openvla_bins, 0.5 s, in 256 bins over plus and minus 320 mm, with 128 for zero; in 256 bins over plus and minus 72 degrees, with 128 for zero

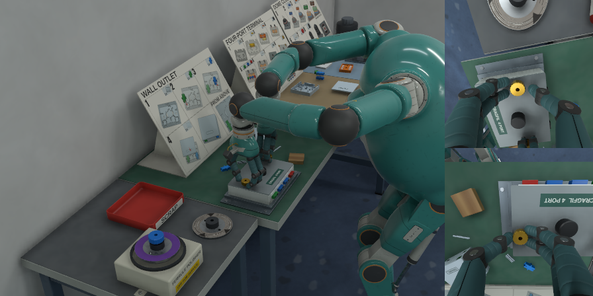R 139 21 1727, 4 86 51, -43 47 -77, 16, tips 0 -17 146, 12 17 146, -12 17 147. L 65 90 1613, 5 87 50, -74 -30 60, 30, tips 0 24 146, 12 -23 147, -12 -23 147. Base. Camera 955, -5 -87 -50

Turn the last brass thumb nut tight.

128 129 127 132 215 179 3 128 128 128 128 128 128 128 128 128 128 128 127 123 41 78 61 128 128 128 128 128 128 128 128 128 128 128 128
